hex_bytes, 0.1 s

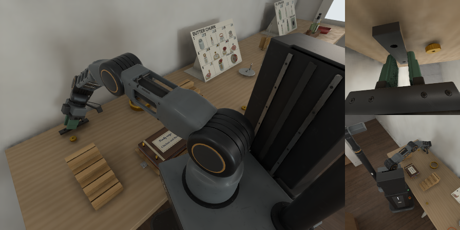R -455 558 555, -42 82 -39, 68 0 -74, 21. Base. Camera 1445, 0 67 74, 100 1 0

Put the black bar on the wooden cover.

79482D73A84F80186EFFF800800800
